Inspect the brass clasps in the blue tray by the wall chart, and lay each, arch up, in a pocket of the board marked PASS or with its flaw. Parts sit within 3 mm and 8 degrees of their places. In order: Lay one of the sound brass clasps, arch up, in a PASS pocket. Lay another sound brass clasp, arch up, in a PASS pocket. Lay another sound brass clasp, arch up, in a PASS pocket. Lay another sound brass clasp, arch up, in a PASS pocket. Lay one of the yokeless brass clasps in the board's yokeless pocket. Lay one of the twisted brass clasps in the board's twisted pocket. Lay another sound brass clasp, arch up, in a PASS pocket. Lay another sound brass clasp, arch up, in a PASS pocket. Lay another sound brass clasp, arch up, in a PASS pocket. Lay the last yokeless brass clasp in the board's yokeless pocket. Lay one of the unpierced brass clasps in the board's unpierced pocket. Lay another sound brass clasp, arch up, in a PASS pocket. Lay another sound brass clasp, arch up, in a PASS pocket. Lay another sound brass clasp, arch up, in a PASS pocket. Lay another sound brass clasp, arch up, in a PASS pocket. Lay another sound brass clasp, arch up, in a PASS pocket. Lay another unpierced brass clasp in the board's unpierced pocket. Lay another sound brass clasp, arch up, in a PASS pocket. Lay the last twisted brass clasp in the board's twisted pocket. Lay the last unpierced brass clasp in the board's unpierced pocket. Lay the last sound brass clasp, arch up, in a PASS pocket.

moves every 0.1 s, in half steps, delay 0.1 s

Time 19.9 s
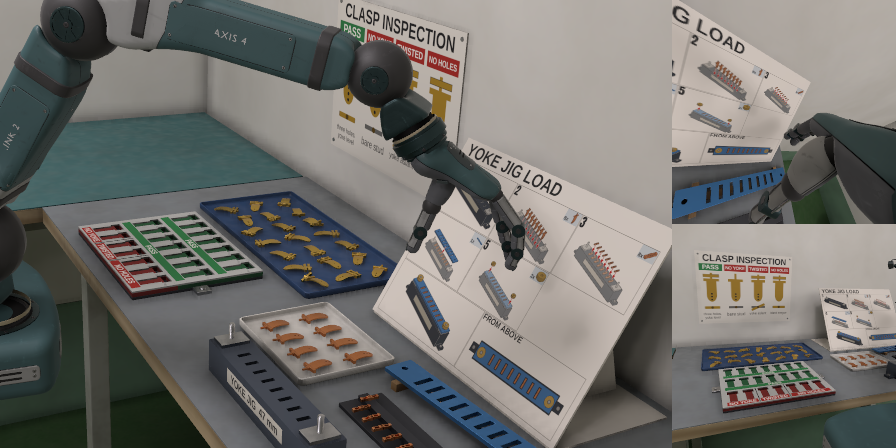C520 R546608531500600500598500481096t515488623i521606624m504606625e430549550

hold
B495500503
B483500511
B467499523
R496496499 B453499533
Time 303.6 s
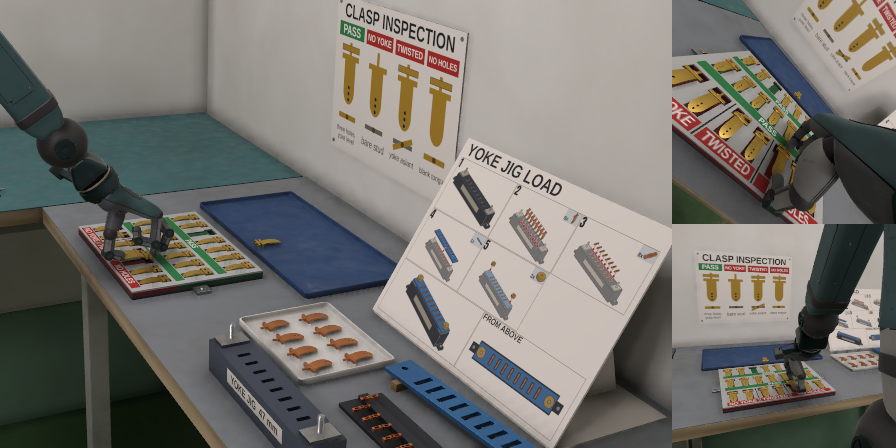C520 R430659628504600493589500546025t516519607i516574608m506545564e350540594

hold
R500506500
R500510500
R500512500
R500508500t500502499i501497499
Rt500501500i500499500
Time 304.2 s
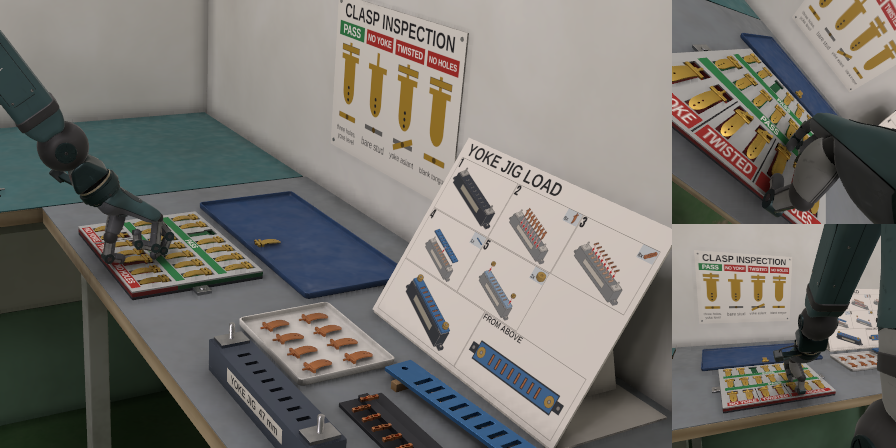C520 R430661628503600493589500546025t516519607i516574608m506545564e352540595

Rt500499500i500501500
Rt499497501i499503500
hold
hold
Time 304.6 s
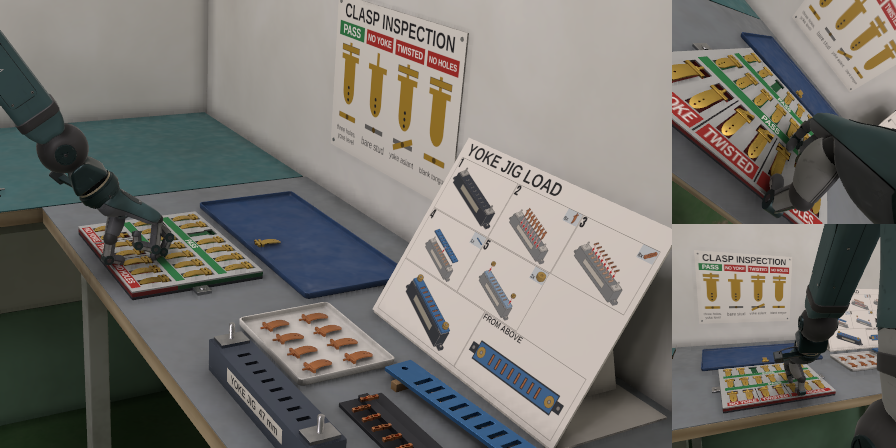C520 R429661628504600493589500546028t516517607i516576607m506545564e352540595

Ri500502500
hold
Rt500499500i500502501
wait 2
R500492500
R503480501499502503500t500496505i499507508m500500502
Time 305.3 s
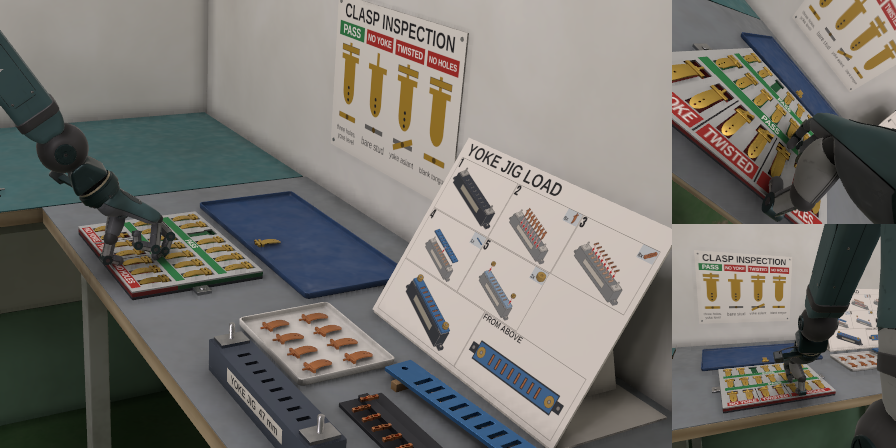C520 R429661628503600493589500546031t515516607i516578608m506545564e351540595

R512464511500502506500t500491513i499516517m500499505
R525458523500502511500t497484516i499515515m500499507
R548464545500498511500t500487510m500500506
R567478563500496511500t501492504m500500504
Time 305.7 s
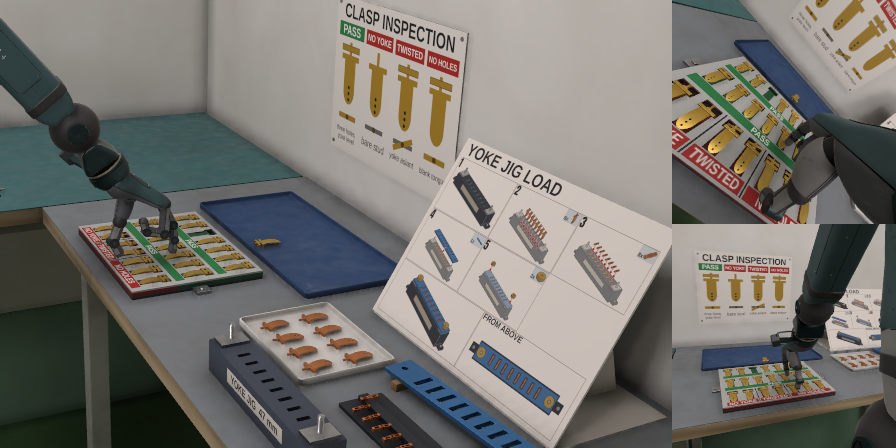C520 R434653633498600493589506546054t514500624i515596625m506544571e351540595

R579490574500496511500m500500503
R581494580500496511500
R579496578499498509500t499499500
R575498575499498509500
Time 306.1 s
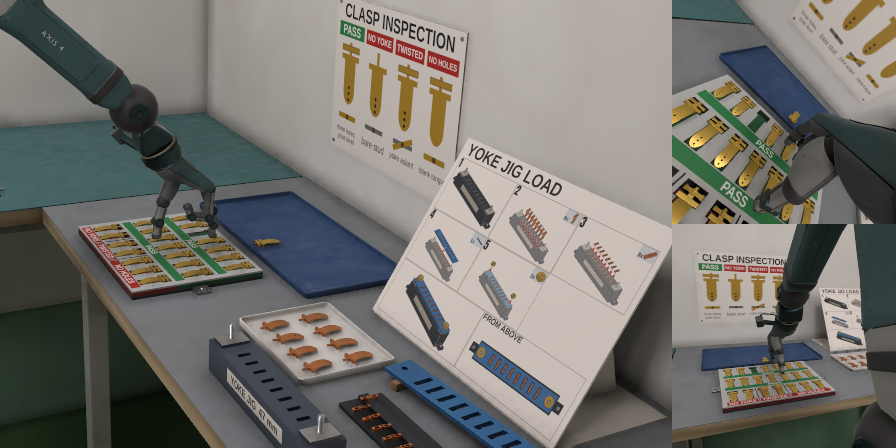C520 R451651648490599491587513548057t516498625i515596625m506544574e368545604

R565500564499500509500
R552504552499502509500
R533510533500502506500
R517514517499502504500
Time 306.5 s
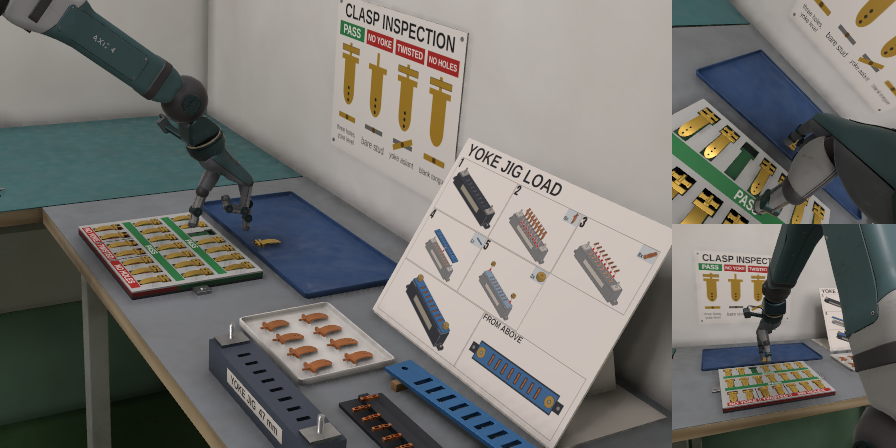C520 R462652659483598490586520547057t515497625i515596625m506544574e379552611

hold
R501502502
hold
hold
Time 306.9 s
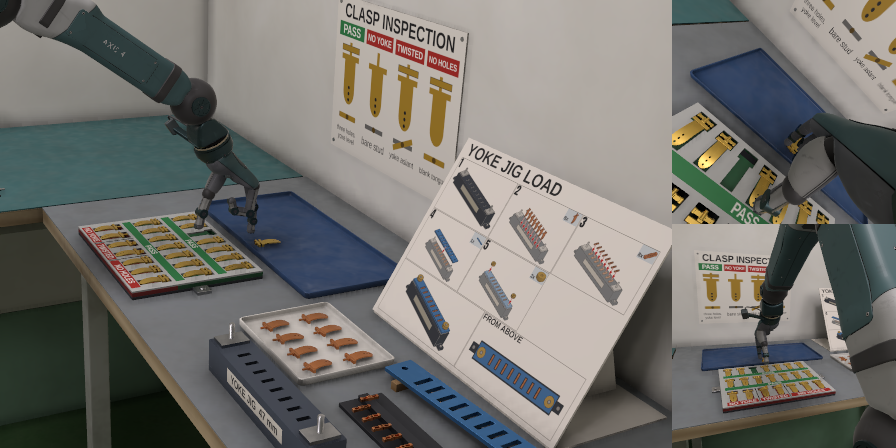C520 R462654660482598490586521546057t515497625i515596625m506544574e381553612

hold
R500510500
R500518500
R500518500
R502510499500502500500
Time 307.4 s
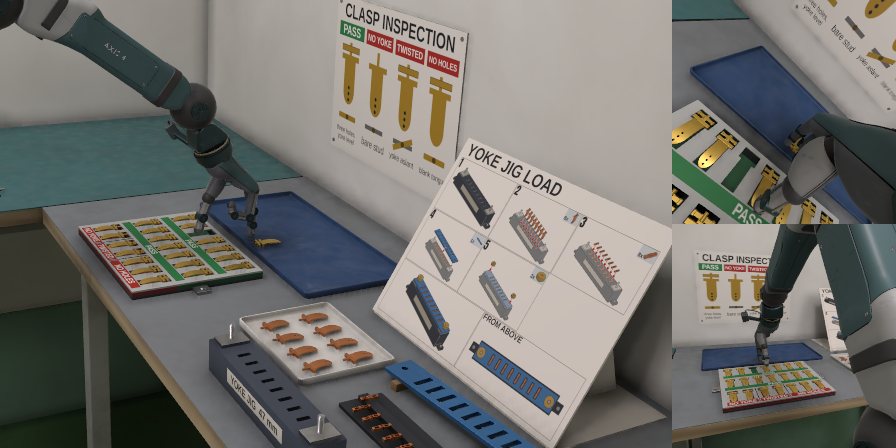C520 R462656660482598490586521546057t515497625i515596625m506544574e382553613

R509504488500504500500
R517500477500506500500
R524498472500506500500
R525500474500506500500
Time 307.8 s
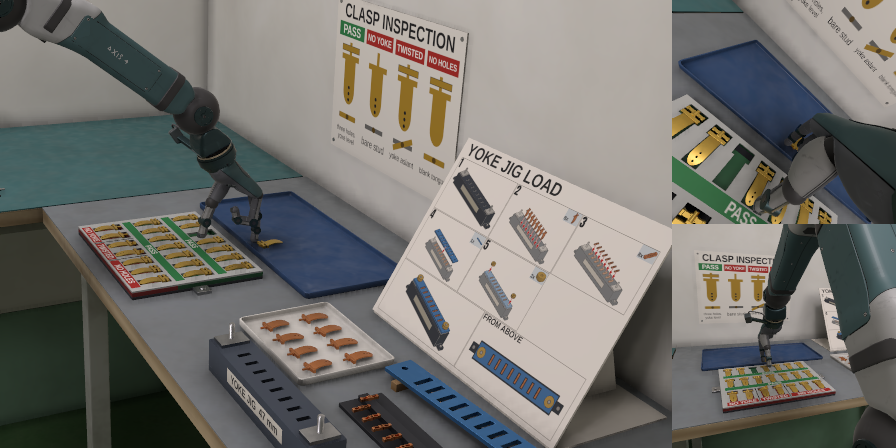C520 R465657656481598491588521543057t515497625i515596625m506544574e383554612

R527502475500506500500
R529500475500506500500
R531498479500506500500
R531500480500506500500
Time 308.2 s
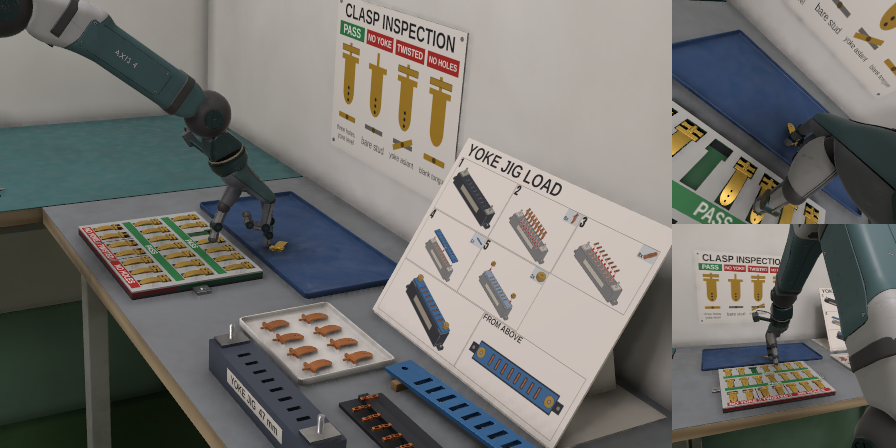C520 R471657652481598492590521539057t515497625i515596625m506544574e386556611

R529500486500506500500
R524498489
R514490493
R505482496
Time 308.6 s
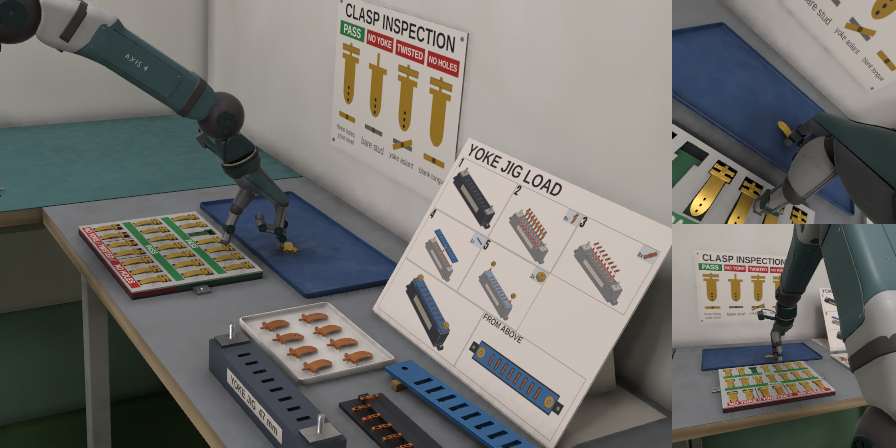C520 R476656650480598492590521537057t515497625i515596625m506544574e389557610

R501476497
R500476500
R500484500
hold
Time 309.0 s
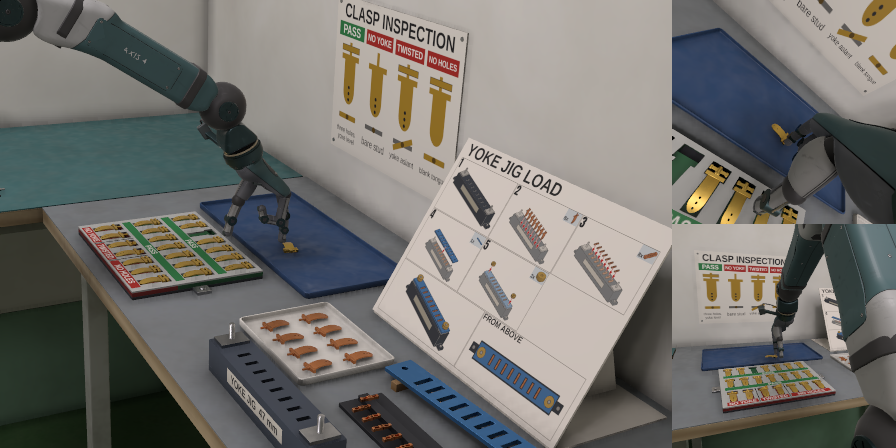C520 R476652649481598492591521537057t515497625i515596625m506544574e387556610

hold
hold
R496500495500502500500
R493502492
R495508493
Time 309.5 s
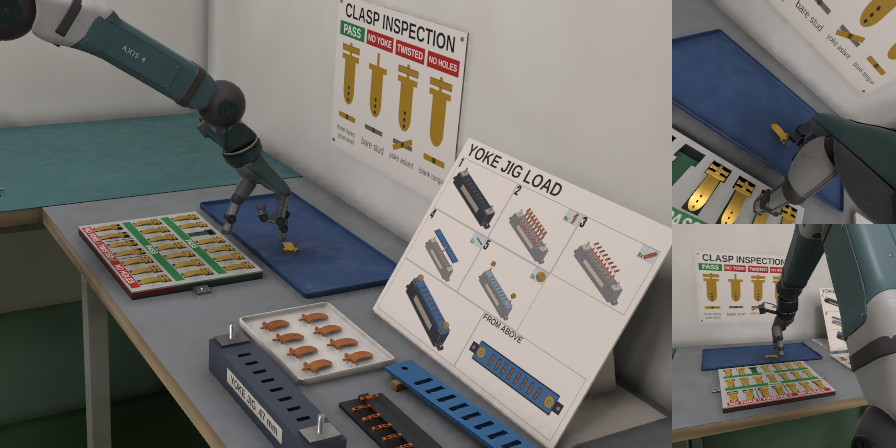C520 R475652649481598492591521536057t515497625i515596625m506544574e387556609

R499514496
hold
hold
hold
